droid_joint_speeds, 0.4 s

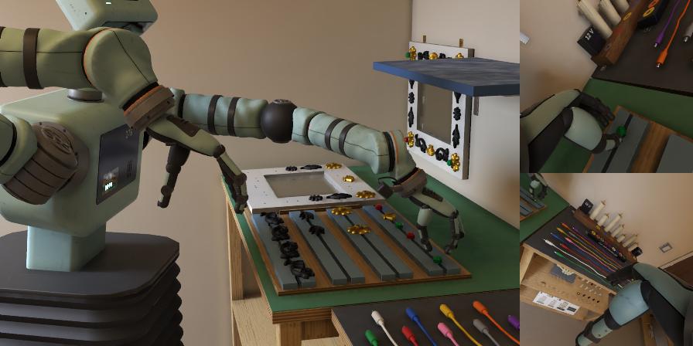R joints 56 134 -36 124 130 -60 41, 398 -395 263, 0 0 -100, 100 0 0, 81, tips 13 -10 103, 18 89 104, 3 90 105. L joints 93 24 -75 49 80 -68 69, 712 46 52, 0 0 -100, -100 3 0, 21, tips 13 -23 104, 20 -56 105, 5 -56 105. Torso joints 211. Base. Camera 638 -1148 495, -21 95 -24, 98 21 -3

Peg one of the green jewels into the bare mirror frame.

[0.00, 0.00, 0.00, 0.00, 0.00, 0.00, 0.00, 0.00, 0.000, 0.000, 0.000, 0.000, 0.000, 0.000, 0.000, 0.000, 0.000, -0.02, -0.02, -0.01, -0.03, -0.03, 0.03, -0.01, 0.74, 0.000, 0.000, 0.000, 0.000, 0.000, 0.000, 0.000, 0.000, 0.000, 0.000, 0.000, 0.000, 0.000]
